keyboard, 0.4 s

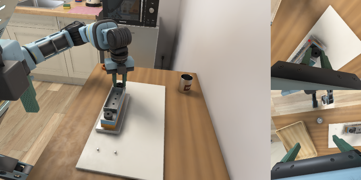R -169 210 162, 0 100 0, 0 0 100, 110. L -47 439 621, 0 100 0, 95 0 32, 29. Base. Camera 529, 3 60 80, 100 -5 0

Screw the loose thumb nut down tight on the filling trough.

L> e46 x6
